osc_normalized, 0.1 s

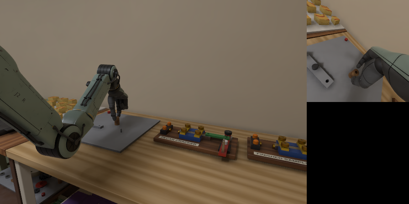R 716 141 61, 0 0 -100, 97 25 0, 21, tips 20 28 149, 20 84 150, 8 53 90, -13 48 80. Base. Camera -17 -432 362, 87 43 -24, 44 -90 0

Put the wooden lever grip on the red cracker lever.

[-0.001, -0.001, -0.023, 0.000, 0.000, 0.000, 0.63, 0.000, 0.000, 0.000, 0.000, 0.000, 0.000, 0.000, 0.000, 0.000, 0.000, 0.000, 0.000, 0.000, 0.000, 0.000]
